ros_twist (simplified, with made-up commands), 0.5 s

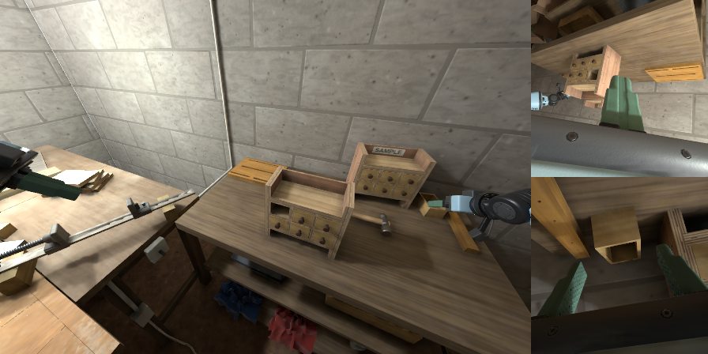R 637 -638 897, 71 -19 -68, 25 97 -1, 80. L 478 373 1106, 26 -66 -71, 93 36 0, 0. Base. Head -1 35. Camera 202 -2 1328, 82 -2 -57, -2 -100 0

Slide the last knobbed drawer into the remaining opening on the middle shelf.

right_twist: {linear: {x: 0.064, y: -0.016, z: -0.058}, angular: {x: 0.00, y: 0.00, z: -0.02}}
right_gripper: {position: 0.074}
left_twist: {linear: {x: 0.000, y: 0.000, z: 0.000}, angular: {x: 0.00, y: 0.00, z: 0.00}}
left_gripper: {position: 0.000}
cmd_vel: {linear: {x: 0.000, y: 0.000}, angular: {z: 0.000}}
head: {pan: 0.00, tilt: 0.00}
